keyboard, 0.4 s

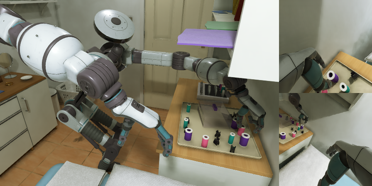R 11 412 454, 0 100 0, 98 0 -20, 119, tips 21 -14 152, 30 130 154, 6 130 155. L 545 588 772, -1 100 0, -81 -1 59, 31, tips 21 -23 153, 21 -94 154, 9 -55 93. Base. Camera 701, 0 45 89, 100 0 0

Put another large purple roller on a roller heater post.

L> f14 s3
